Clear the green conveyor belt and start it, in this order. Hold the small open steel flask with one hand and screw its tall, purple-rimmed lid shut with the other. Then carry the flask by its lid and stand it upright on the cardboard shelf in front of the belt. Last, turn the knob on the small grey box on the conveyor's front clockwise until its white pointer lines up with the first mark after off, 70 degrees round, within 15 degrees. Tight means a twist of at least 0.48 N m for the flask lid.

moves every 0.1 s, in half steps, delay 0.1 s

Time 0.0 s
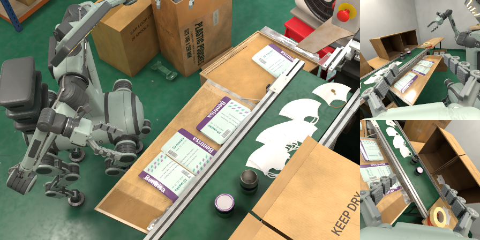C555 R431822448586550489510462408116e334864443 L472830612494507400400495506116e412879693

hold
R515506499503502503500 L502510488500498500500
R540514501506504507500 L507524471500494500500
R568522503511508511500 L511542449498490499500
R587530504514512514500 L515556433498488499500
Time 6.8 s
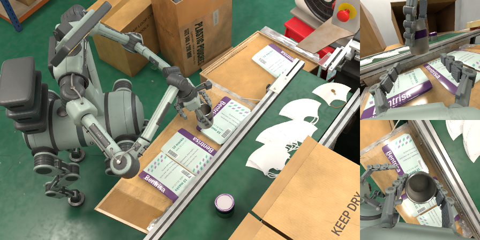C555 R497884517537593505515500401065e427857450 L489898531545500411411500455104e412917652

R467530562499486502500
R476526546500488500500
R484520530502492501500
R492510514502496501500
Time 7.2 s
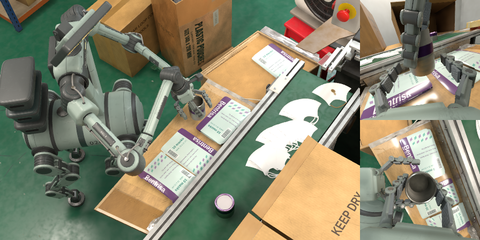C555 R490891531535593509525499403065e432861454 L489898531545500411411500455104e412917652

hold
hold
hold
hold
L496500499500500500460
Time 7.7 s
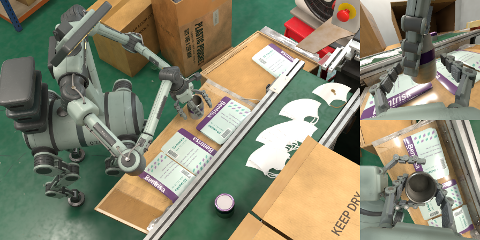C555 R489892533535593510527500404065e432862454 L489898531545500411411500455104e412917652

L493500495500500500460
L495500496500500500460
R500500500500500500527 L498500499
hold
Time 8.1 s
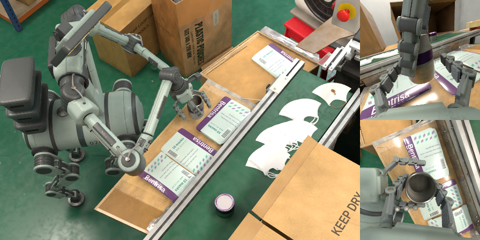C555 R489892533535593510527500404065e432861454 L488898530545500411411500455102e411918651

L500500500500500500460
L500500500500500500460
L500500500500500500460
L500500500500498500460
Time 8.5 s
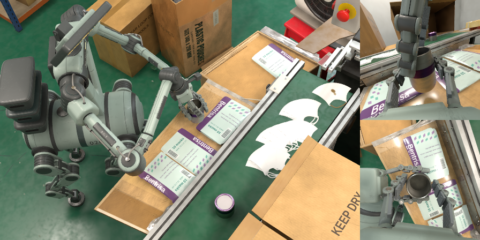C555 R489892533535593510527500404075e432862454 L488898530545500411411500455063e411918651

L500498500500498500490
L500498500500500500490
R497496501 L500498500500500500490
R490476498
